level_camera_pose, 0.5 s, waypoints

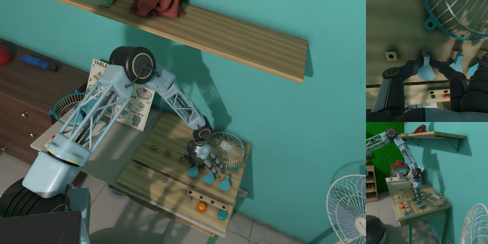R 230 1103 784, 10 99 -4, 91 -11 -40, 18, tips 0 -22 176, 30 125 157, 0 20 178, -30 124 157. Camera 1151, 10 71 70, 99 -14 0
R558776446510599496591489460018t500500500i500500500m500500500r500500500

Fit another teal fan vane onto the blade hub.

R557776446509599496591490461000t500507499i500498502m500491498r500498502
